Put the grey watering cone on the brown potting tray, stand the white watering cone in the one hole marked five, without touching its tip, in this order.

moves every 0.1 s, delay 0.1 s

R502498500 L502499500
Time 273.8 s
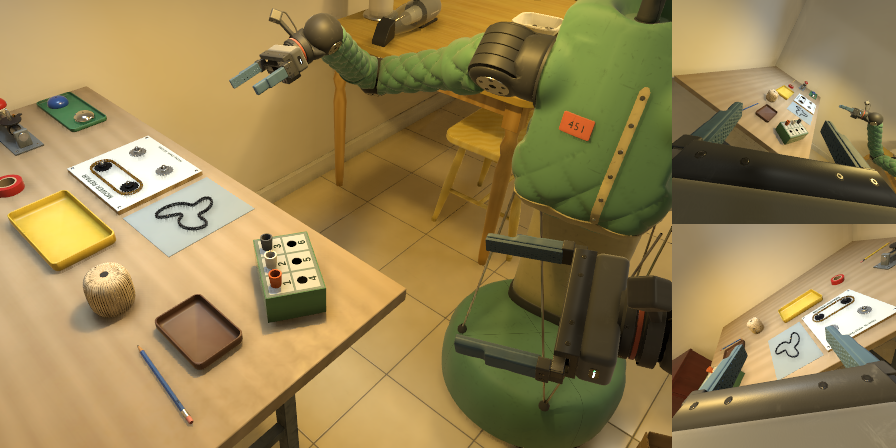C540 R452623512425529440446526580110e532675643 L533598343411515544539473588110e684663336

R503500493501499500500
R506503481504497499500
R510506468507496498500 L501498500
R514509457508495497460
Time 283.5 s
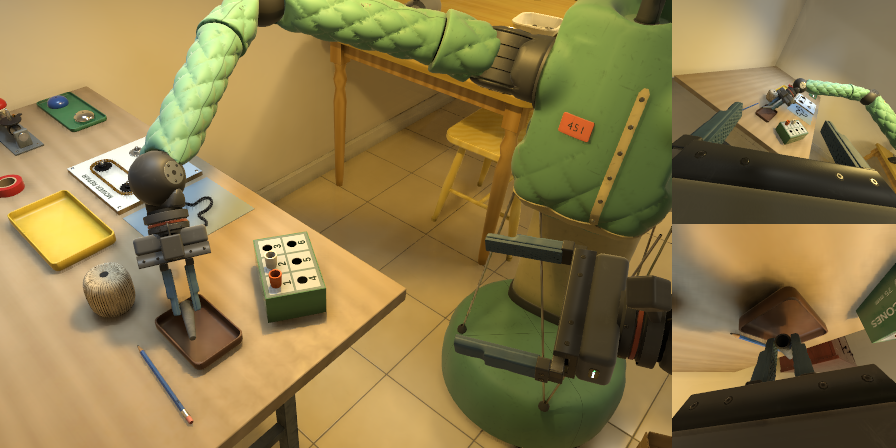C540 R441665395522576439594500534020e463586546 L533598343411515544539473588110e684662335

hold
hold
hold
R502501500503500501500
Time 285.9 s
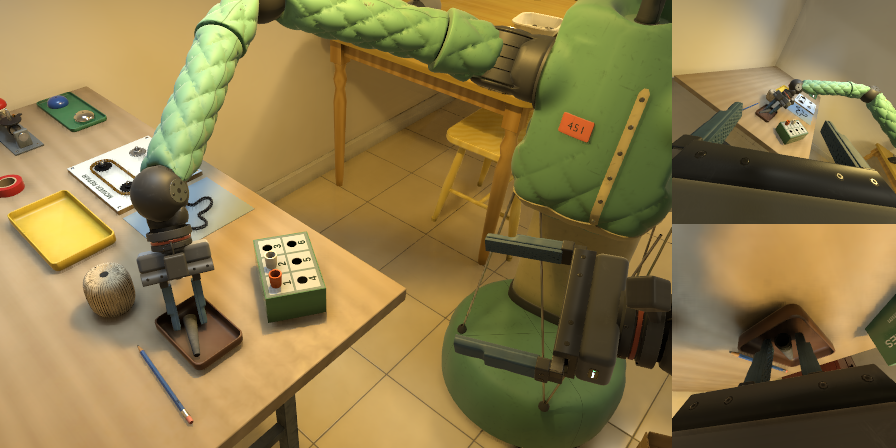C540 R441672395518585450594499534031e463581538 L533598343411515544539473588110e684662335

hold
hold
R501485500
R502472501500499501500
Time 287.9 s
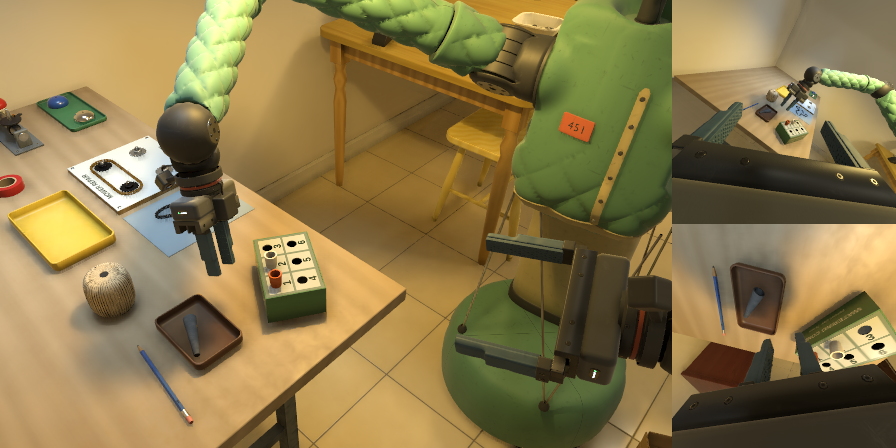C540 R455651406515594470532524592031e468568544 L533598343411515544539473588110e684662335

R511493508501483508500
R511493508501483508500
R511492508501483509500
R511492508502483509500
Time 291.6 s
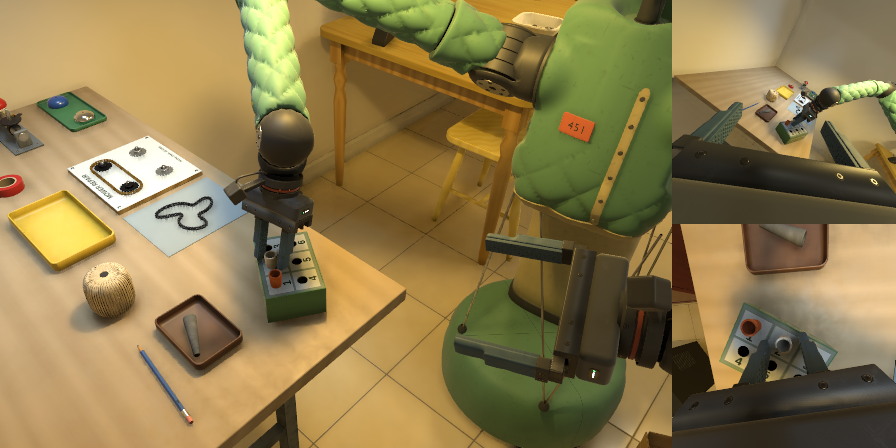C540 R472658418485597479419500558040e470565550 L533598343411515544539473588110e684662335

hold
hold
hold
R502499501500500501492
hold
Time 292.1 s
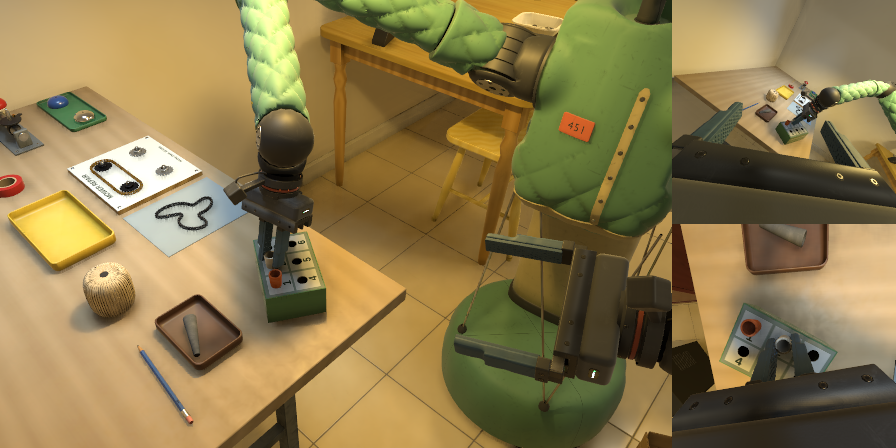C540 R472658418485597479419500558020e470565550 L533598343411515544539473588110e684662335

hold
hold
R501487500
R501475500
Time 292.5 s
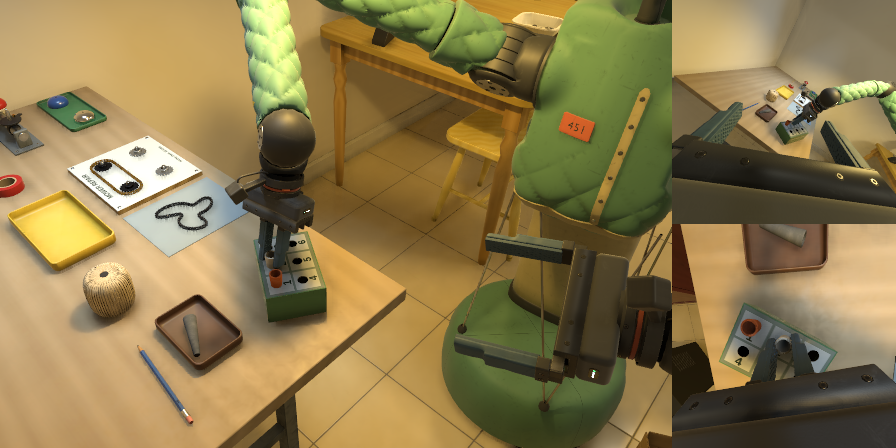C540 R472658418485596479419500558020e470565550 L533598343411515544539473588110e684662335

R501464500e503493499
R504462501e503493500
R513467503
R522477506
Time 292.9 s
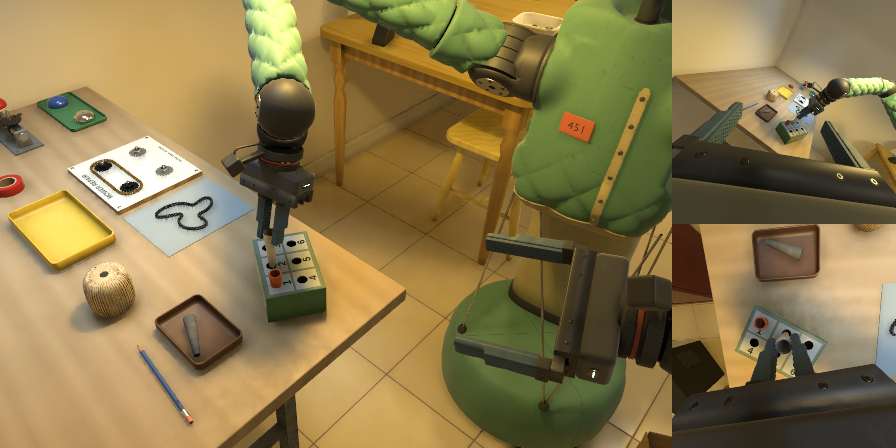C540 R473644418485596479419500558020e471562553 L533598343411515544539473588110e684662335

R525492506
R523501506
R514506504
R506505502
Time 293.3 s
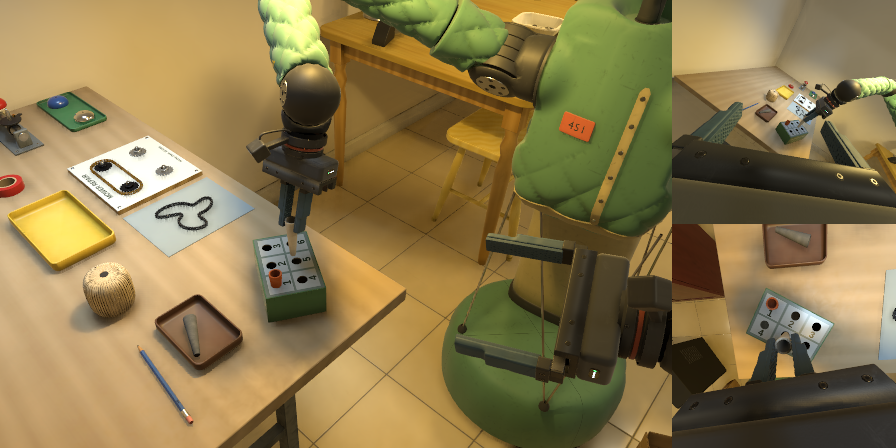C540 R482642420484596479419500558020e473559554 L533598343411515544539473588110e684662335

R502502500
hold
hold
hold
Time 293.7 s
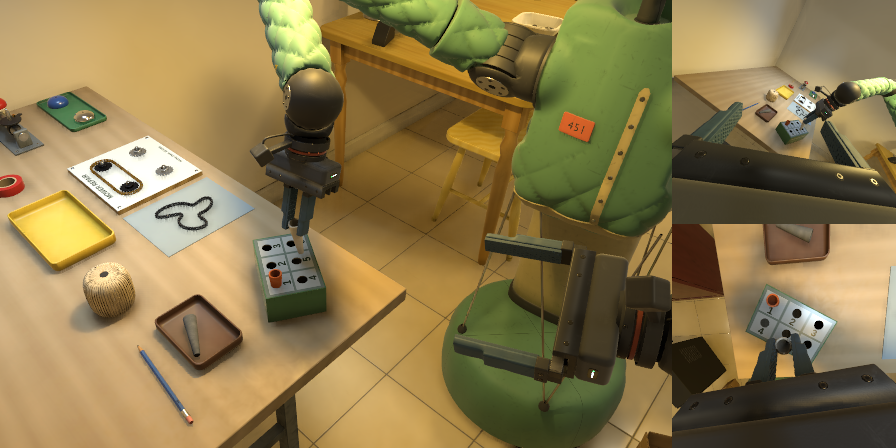C540 R483643420485596479419500558020e473559554 L533598343411515544539473588110e684662335

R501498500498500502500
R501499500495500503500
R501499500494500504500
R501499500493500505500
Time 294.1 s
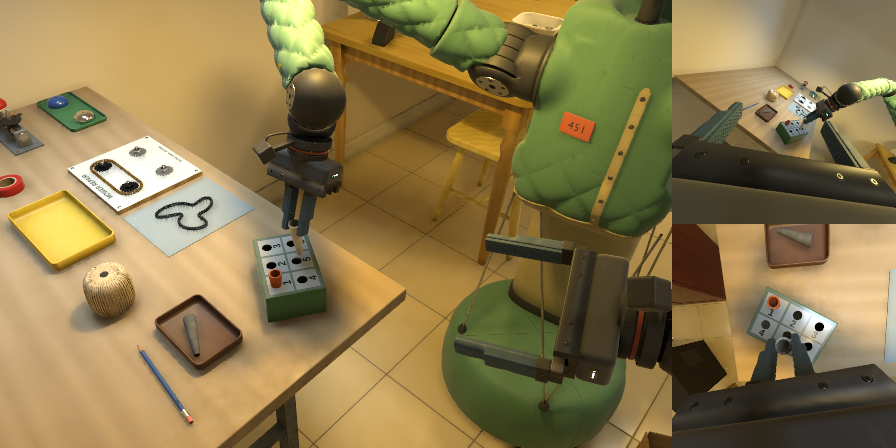C540 R483644420482595474419500558020e473560555 L533598343411515544539473588110e684662335

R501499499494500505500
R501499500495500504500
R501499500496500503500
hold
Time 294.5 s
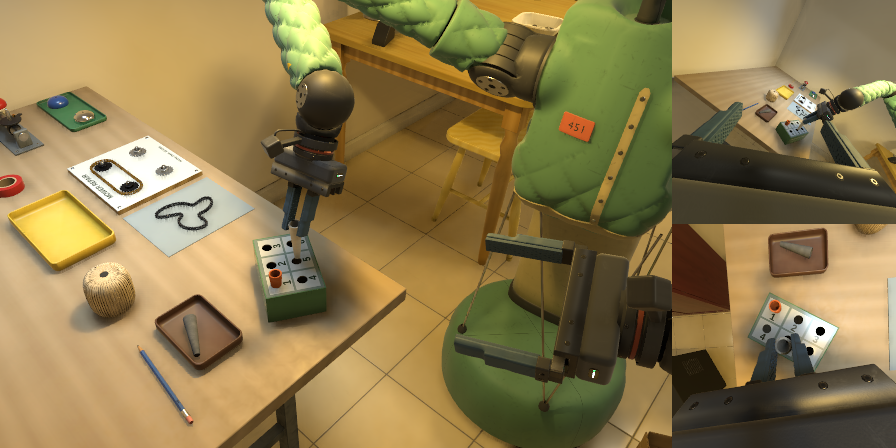C540 R483644420476591467419500558020e473561558 L533598343411515544539473588110e684662335

hold
R502498500
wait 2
R501505500
R501512500
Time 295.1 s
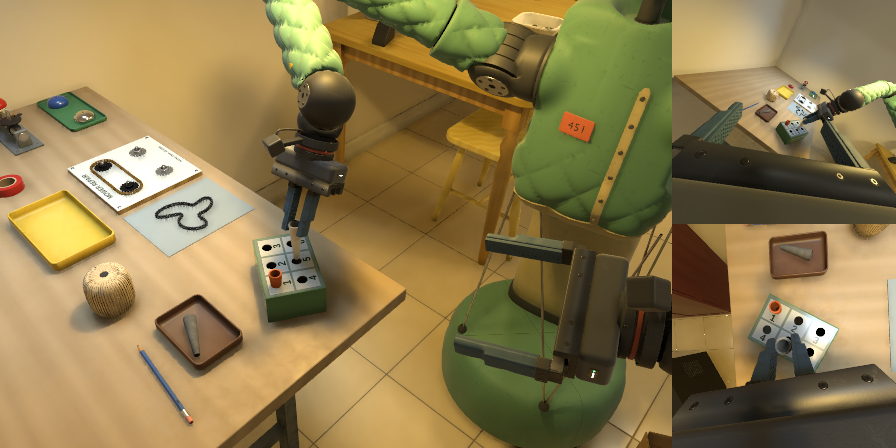C540 R483644420475591466419500558020e473561559 L533598343411515544539473588110e684662336

R501517500499500501500e495508490
R501517500e494509490
R501517501e495508489
R502515501
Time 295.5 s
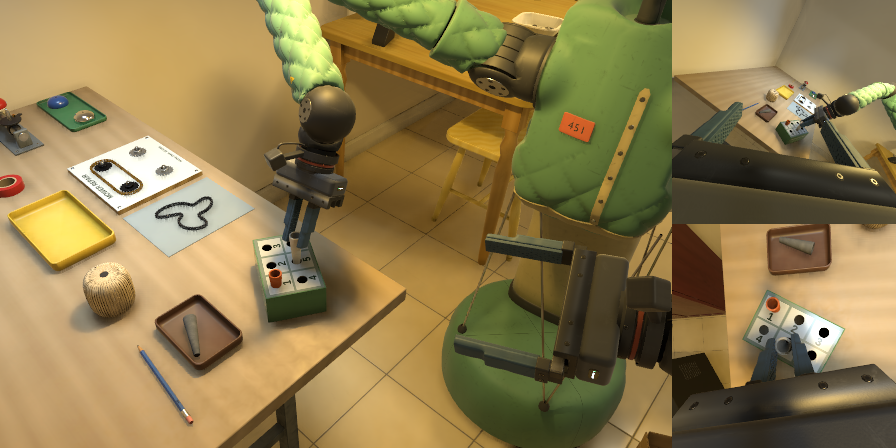C540 R482651420475590465419500558020e471564558 L533598343411515544539473588110e684662335

R502513501
R501509500
R501505500
R501502500
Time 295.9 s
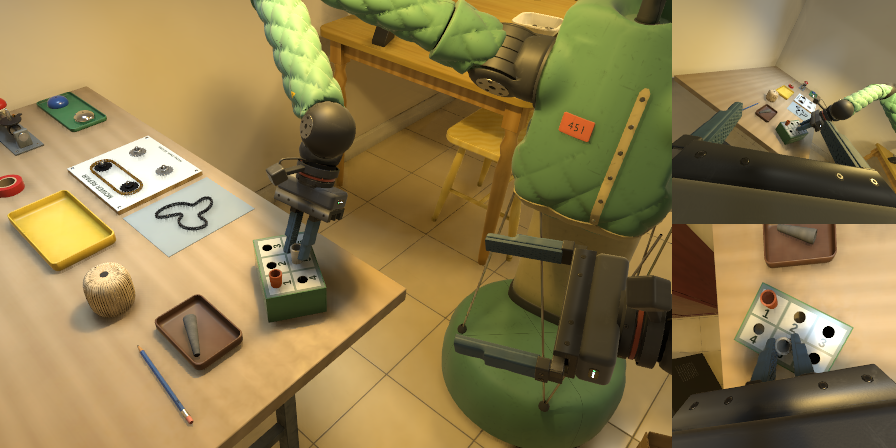C540 R483657420475590465419500558020e470566556 L533598343411515544539473588110e684662335

hold
hold
hold
R501498501500500500520
hold
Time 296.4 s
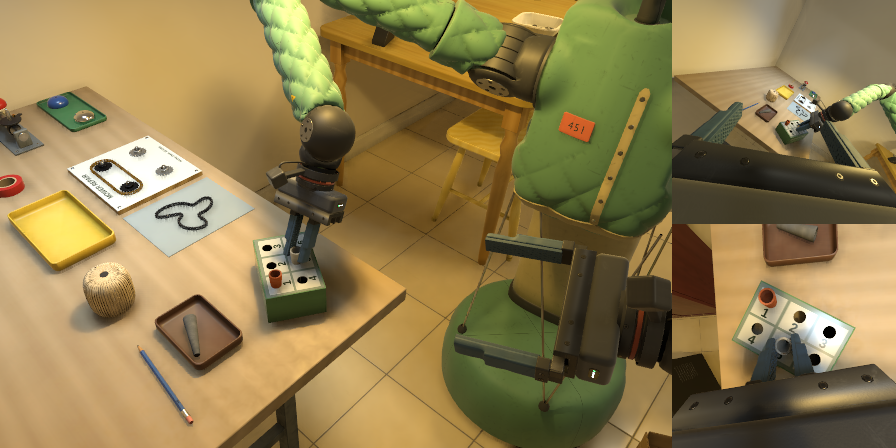C540 R483658420475590465419500558020e470566556 L533598343411515544539473588110e684662335

hold
hold
R502492501
R504482503
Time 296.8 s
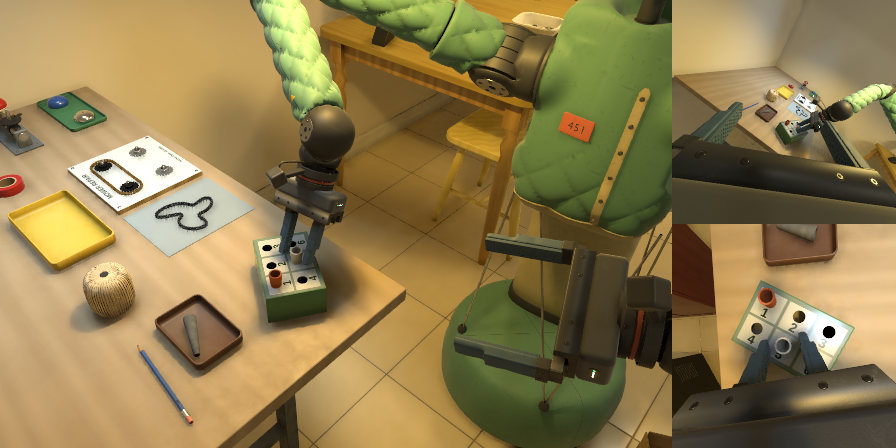C540 R482658420475590465419500558040e470566556 L533598343411515544539473588110e684662335

R506470506e503494505
R507461508e505493507
R507456509e507490508
R508453509e508488509
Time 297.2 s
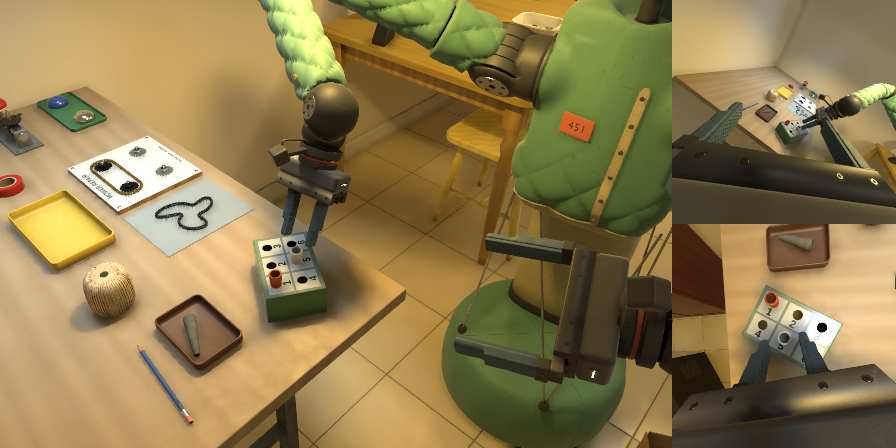C540 R484647422475590465419500558040e472564561 L533598343411515544539473588110e684662335

R508453508e507489508
R506462507e505491504
R504473505e503494501
R503483503
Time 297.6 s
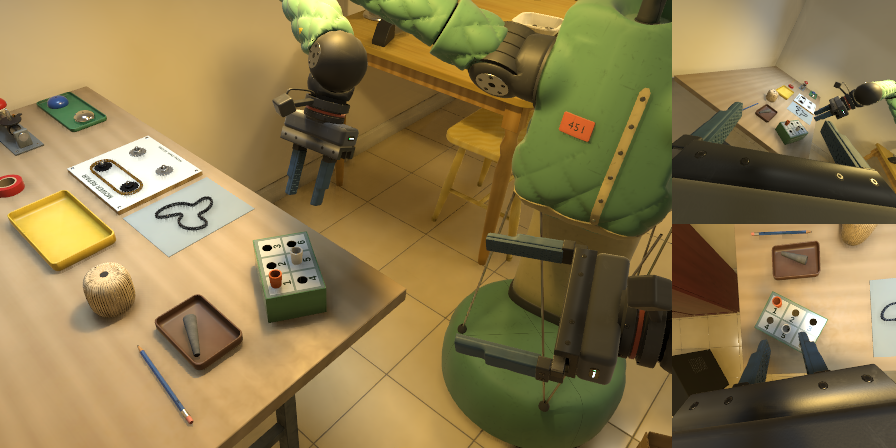C540 R487629425475590465419500558040e475560567 L533598343411515544539473588110e684662336

R503492502
R502496501
hold
hold
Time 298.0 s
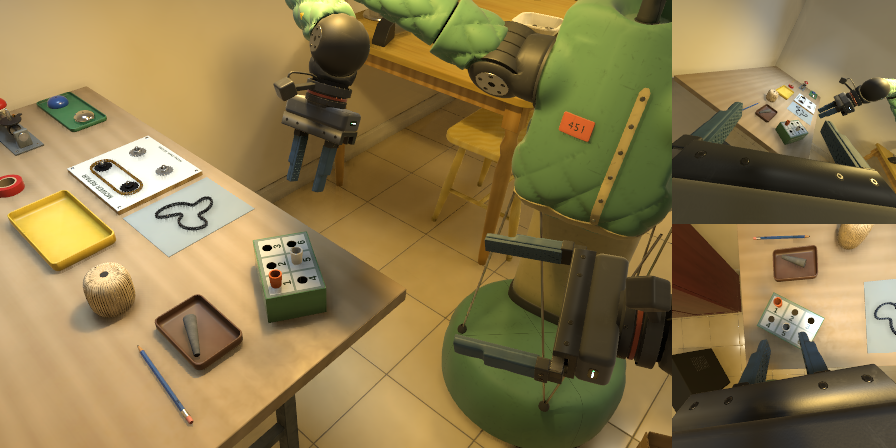C540 R487625426475590465419500558040e476559569 L533598343411515544539473588110e684662336

hold
hold
hold
hold
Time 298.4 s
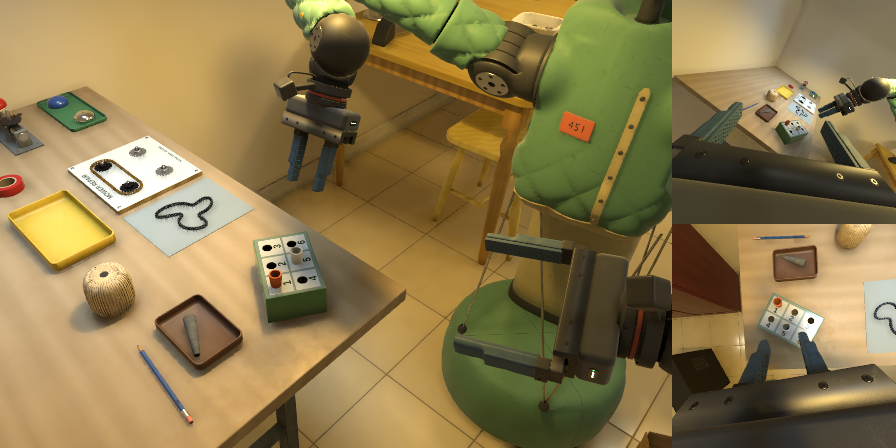C540 R487625426475590465419500558040e476559569 L533598343411515544539473588110e684662335

hold
hold
hold
hold
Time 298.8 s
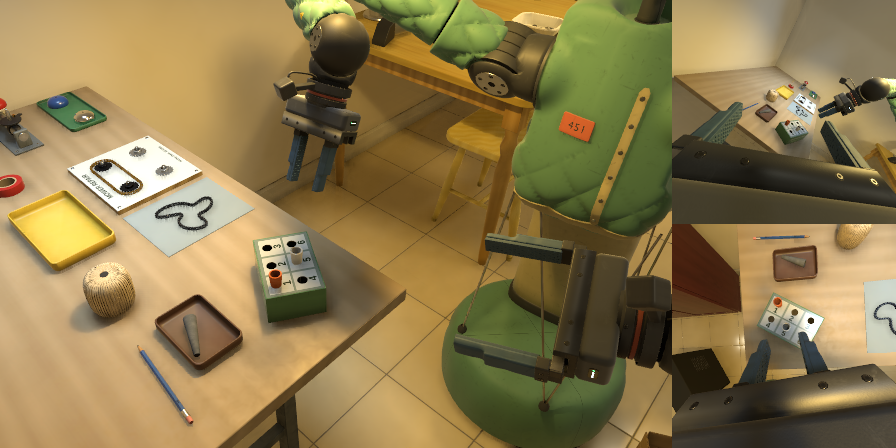C540 R487625426475590465419500558040e476559569 L533598343411515544539473588110e684662336

done
